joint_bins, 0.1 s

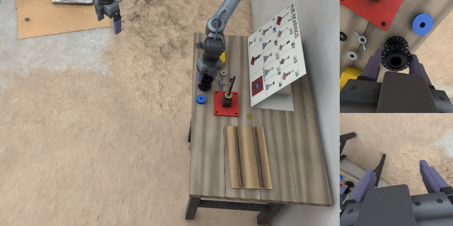R joints 29 -8 -14 65 1 -95 15, 579 -93 1096, 0 0 -100, 0 -100 0, 94. L joints -4 -10 12 77 26 -69 25, 359 275 884, 0 0 -100, 89 -46 0, 58. Torso joints 736. Base. Camera 1227 813 2153, -41 -35 -84, -70 72 5

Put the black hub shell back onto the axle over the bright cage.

128 128 128 128 128 128 128 255 128 128 128 128 128 128 128 127 128 128 128 128
